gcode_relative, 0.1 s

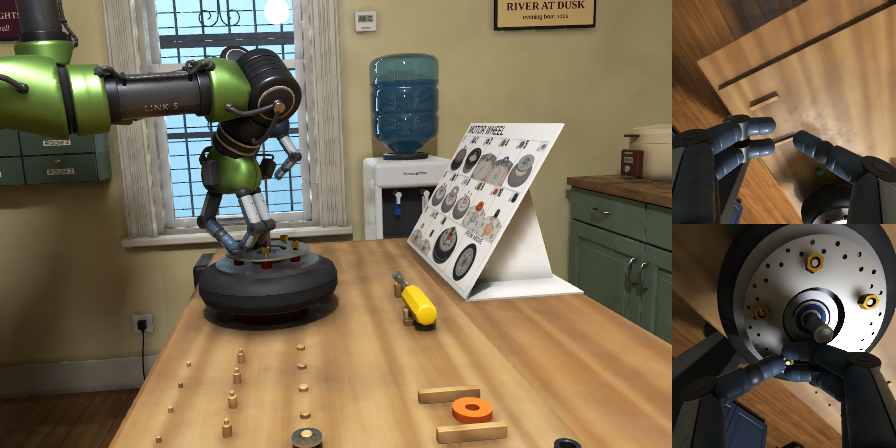R 402 -22 106, 0 0 -100, 81 -59 0, 0, tips 0 -8 129, 12 7 130, -12 7 130. L 445 361 169, 0 0 -100, 87 -49 0, 16, tips 0 17 129, 12 -16 131, -12 -15 131. Base. Camera 486 -800 284, 7 98 -18, 100 -8 -4

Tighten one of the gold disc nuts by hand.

T1 G91 G1 X0.7 Y0.6 Z0.3 A-0.1 B-0.2 C-12.0 S0.1
T2 G91 G1 X0.0 Y0.0 Z0.0 A0.0 B0.0 C0.0 S16.1
